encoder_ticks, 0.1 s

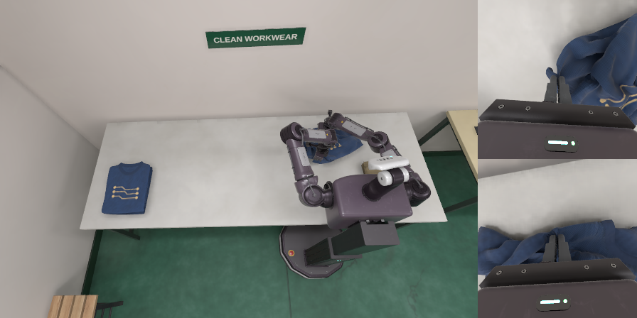R joints 82 -7 -124 34 -50 6 -35, 692 -30 30, 35 1 -94, -5 -100 -2, 4. L joints 106 16 -126 103 -55 7 61, 441 60 89, 2 0 -100, 91 -41 2, 3. Torso joints 757. Base. Camera -263 510 1554, 44 3 -90, -1 -100 -4
2982,1970,639,2431,1484,2117,1645,4,3258,2226,610,3219,1417,2131,2740,3,757,0,0,2048

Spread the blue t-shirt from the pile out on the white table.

3013,2011,675,2492,1460,2105,1676,5,3285,2261,602,3269,1426,2109,2701,4,757,0,0,2048
